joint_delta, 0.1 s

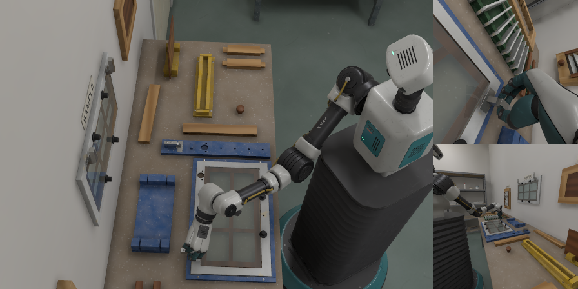R joints 46 -13 59 12 -64 -66, 686 -61 53, 36 -17 -92, 47 88 2, 11, tips 15 34 124, 24 60 125, 7 60 125, -10 42 56, -22 41 51. Torso joints 328. Base. Camera 971 553 1657, -29 -49 -82, -88 47 3

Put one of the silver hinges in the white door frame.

R504502492505500501489t501513496i499494498m499494497r500500500l501500500 B500500500
